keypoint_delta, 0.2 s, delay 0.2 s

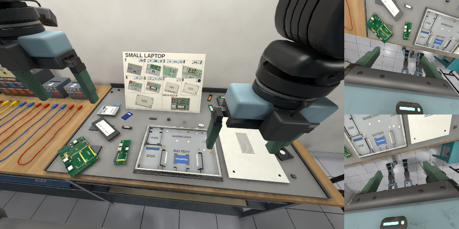R 136 209 128, 0 100 0, 100 0 -8, 110. L -239 163 226, 0 100 0, 100 0 -8, 110. Base. Head 5 45. Camera 481, 0 70 71, 100 0 0

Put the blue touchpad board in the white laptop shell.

R500499498500501500500501500 L500499498500500500500501500 B527499498
